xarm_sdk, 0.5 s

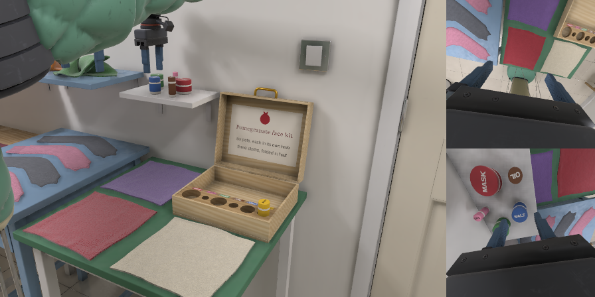R 860 166 1135, 0 0 -100, -100 -1 0, 55. L 565 158 1184, 1 0 -100, 1 -100 0, 110. Base. Camera -117 -612 1337, 82 44 -37, 47 -88 1
right.set_servo_cartesian([859.7, 165.7, 1135.0, -179.9, -0.1, -89.4])
right.set_gripper_position(425)
left.set_servo_cartesian([564.8, 157.8, 1184.2, -179.9, -0.3, 0.5])
left.set_gripper_position(850)
base.move(0.0, 0.0, 0.0)

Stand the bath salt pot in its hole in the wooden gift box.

right.set_servo_cartesian([861.1, 164.8, 1133.1, -179.9, -0.1, -89.4])
left.set_servo_cartesian([565.7, 158.9, 1183.5, -180.0, -0.3, 0.5])
